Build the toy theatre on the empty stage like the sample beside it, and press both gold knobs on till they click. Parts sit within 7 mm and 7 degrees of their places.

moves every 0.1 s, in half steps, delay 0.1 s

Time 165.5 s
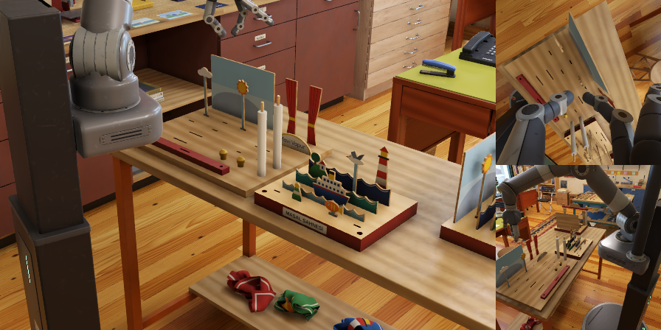C526 R483644773510599509596488527014t500480676i530622659m500518678r470625657e431546684

R499500503
hold
R499500498
R497502503500498500500
R481516523501484497500
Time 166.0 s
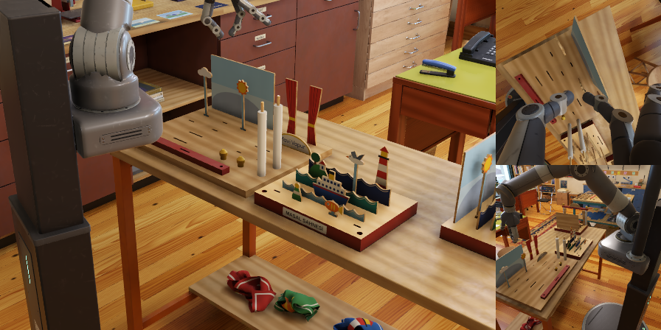C526 R482645775510599510595488529014t500480676i530622659m500518678r470625657e431547685

R465530542500470496500
R456540550498466494500
R457542552499466492500
R459546549499466492500
R462548544500466494500
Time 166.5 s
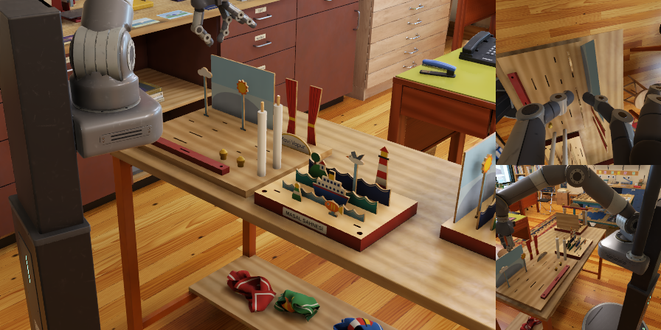C526 R472655787512599512582483555014t500480676i530622659m500518678r470625657e429553691

R465556540500470496500
R471558535500476496500
R479556524501486497500
R490546513
R498530505
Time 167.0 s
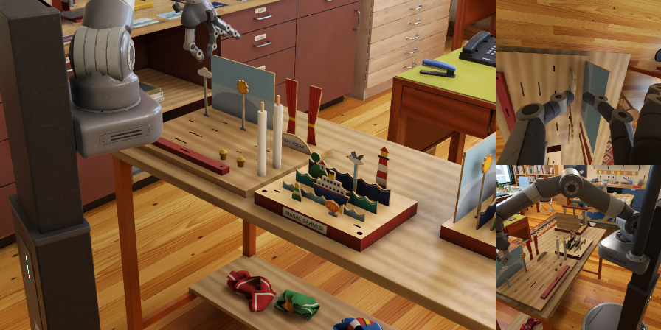C526 R464670796513598514567481572014t500480676i530622659m500518678r470625657e428564699

R500518500
R500508500
R500502500500500500500
hold
hold
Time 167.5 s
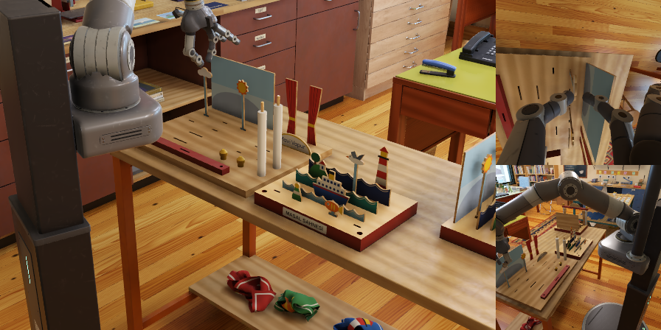C526 R464674796513598514567481571014t500480676i530622659m500518678r470625657e428566700

hold
hold
hold
R499504498497500503500
R499510498493500505500
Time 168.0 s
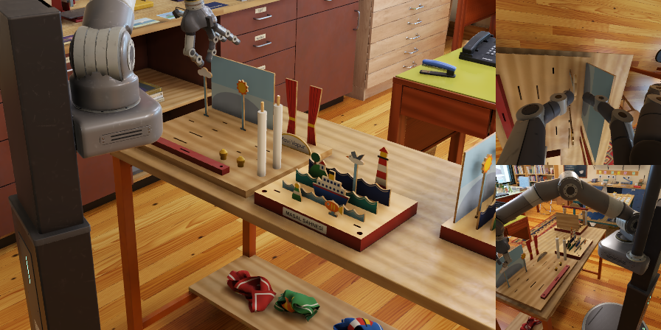C526 R464674796513598514567481572014t500480676i530622659m500518678r470625657e428566700

R502528499493502505500
R502542499493502505500
R500538500497500503500
R500524500
R499510498
